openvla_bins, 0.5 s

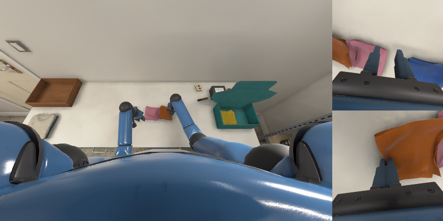R 51 22 947, -6 44 89, -98 -19 3, 4. L -193 70 862, 21 39 90, -98 9 19, 34. Base. Head 0 63. Camera 872, 0 -46 -89

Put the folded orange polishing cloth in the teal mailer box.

136 119 107 127 132 122 15 128 128 128 128 128 128 91 128 128 128 128 128
